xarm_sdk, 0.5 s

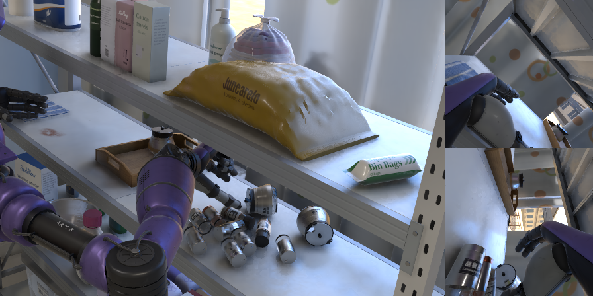R 743 -475 95, 73 -31 -61, 53 82 21, 113, tips 27 13 218, 41 151 219, 11 151 219, -18 70 115, -37 68 104. L 518 452 91, 44 -89 -9, -90 -43 -5, 168, tips 26 19 216, 37 -182 218, 7 -183 219, -22 -184 213, -49 -181 180. Camera -458 -1663 948, 64 66 -39, 74 -66 9
right.set_servo_cartesian([743.0, -474.6, 94.6, 160.5, 50.0, 132.2])
right.set_gripper_position(570)
right.move_thumb(26.7, 12.7, 217.7)
right.move_index(41.2, 151.5, 218.9)
right.move_middle(10.6, 151.5, 219.2)
right.move_ring(-17.6, 70.3, 115.5)
right.move_little(-37.2, 68.1, 103.9)
left.set_servo_cartesian([517.8, 452.4, 90.7, -149.0, -83.9, -95.1])
left.set_gripper_position(850)
left.move_thumb(26.3, 18.5, 216.2)
left.move_index(36.8, -182.4, 218.3)
left.move_middle(7.0, -182.9, 219.2)
left.move_ring(-21.9, -184.0, 212.8)
left.move_little(-49.0, -180.8, 180.0)

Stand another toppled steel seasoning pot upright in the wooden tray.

right.set_servo_cartesian([759.3, -479.0, 91.8, 170.7, 53.1, 140.6])
right.move_index(41.4, 152.2, 219.0)
right.move_middle(10.6, 151.7, 219.2)
right.move_ring(-17.7, 70.6, 114.8)
right.move_little(-37.0, 68.5, 103.4)
left.set_servo_cartesian([518.0, 452.3, 90.8, -148.1, -83.9, -96.1])
left.move_thumb(26.2, 18.5, 216.2)
left.move_ring(-21.9, -183.9, 212.8)
